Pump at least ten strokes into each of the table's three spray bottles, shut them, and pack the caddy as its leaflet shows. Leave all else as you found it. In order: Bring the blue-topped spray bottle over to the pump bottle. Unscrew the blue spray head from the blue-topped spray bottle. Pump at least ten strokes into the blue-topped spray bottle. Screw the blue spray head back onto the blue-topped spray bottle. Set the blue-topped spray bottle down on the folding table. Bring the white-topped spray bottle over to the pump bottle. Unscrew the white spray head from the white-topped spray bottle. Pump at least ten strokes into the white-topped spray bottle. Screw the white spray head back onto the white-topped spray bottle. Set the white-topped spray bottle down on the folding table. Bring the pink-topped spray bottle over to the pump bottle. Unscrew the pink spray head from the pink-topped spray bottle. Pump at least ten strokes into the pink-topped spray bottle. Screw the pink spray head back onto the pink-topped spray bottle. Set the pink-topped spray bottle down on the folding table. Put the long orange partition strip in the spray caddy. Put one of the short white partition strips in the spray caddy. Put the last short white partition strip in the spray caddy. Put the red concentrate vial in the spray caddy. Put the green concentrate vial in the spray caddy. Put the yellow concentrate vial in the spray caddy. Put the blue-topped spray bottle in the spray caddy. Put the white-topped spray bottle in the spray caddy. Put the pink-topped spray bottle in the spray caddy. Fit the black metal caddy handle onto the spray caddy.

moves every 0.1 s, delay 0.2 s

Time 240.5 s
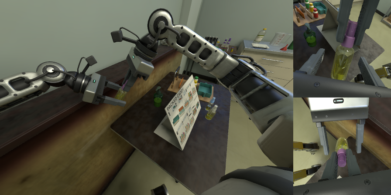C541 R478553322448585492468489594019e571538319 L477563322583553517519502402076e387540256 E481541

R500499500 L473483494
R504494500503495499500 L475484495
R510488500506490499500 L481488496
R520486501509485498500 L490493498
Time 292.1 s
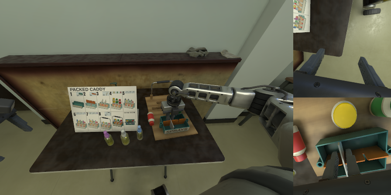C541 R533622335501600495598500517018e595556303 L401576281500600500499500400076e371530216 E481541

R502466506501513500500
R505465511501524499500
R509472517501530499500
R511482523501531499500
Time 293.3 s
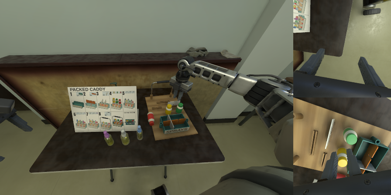C541 R546603362500600498560499420021e593550307 L401576281500600500499500400076e371530216 E481541

R509513519501525500500
R506514511501518500500
R503509505501509499500
hold
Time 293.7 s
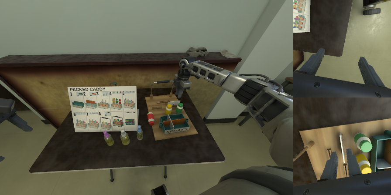C541 R551608373500600499523499403021e588552310 L401576281500600500499500400076e371530216 E481541

hold
R500500500500500500500
hold
hold
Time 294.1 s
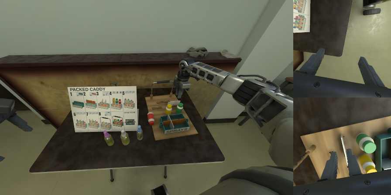C541 R552609373500600500518500402021e587552310 L401576281500600500499500400076e372530216 E481541

hold
hold
hold
R500510498
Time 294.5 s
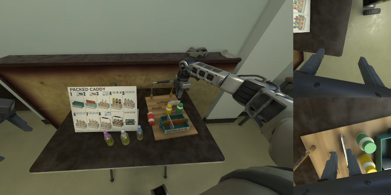C541 R552609374500600500518500402021e587552310 L401576281500600500499500400076e371530216 E481541

R500520497500501500500
R500523498
R500521499
R500519499
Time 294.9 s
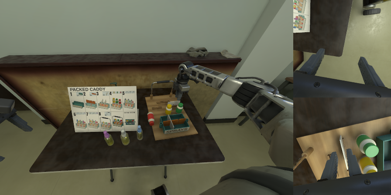C541 R552615373500600500517500401021e587554310 L401576281500600500499500400076e371530216 E481541

R500518500
R500511500
R500504500
hold
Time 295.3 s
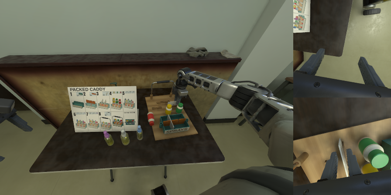C541 R552623373500600500517500401021e585557310 L401576281500600500499500400076e371530216 E481541

hold
hold
hold
R500500500500500500479
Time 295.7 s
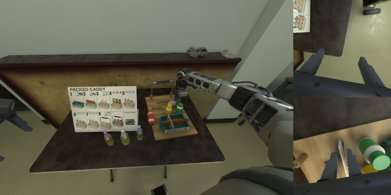C541 R552623373500600500517500401021e585558310 L401576281500600500499500400076e371530216 E481541

hold
hold
hold
hold
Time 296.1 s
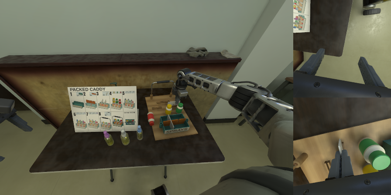C541 R552623373500600500517500401002e585558310 L401576281500600500499500400076e371530216 E481541

hold
hold
hold
hold
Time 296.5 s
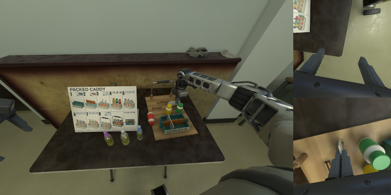C541 R552623373500600500517500401002e585558310 L401576281500600500499500400076e371530216 E481541

hold
R500491500
R500481500
R500466499500497500500
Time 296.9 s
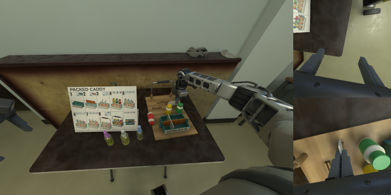C541 R552623372500600500517500401002e585558310 L401576281500600500499500400076e371530216 E481541

R500456497500492500500
R498459493500483500500
R497470487500474500500
R496482482500470500500
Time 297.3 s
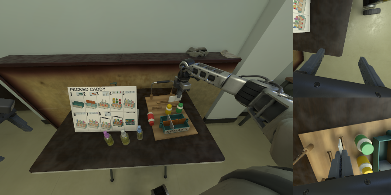C541 R552607372500600501526501403002e588552310 L401576281500600500499500400076e371530216 E481541

R496490477499470500500
R495495473499470500500
R494498472499470500500
R494499470499470500500
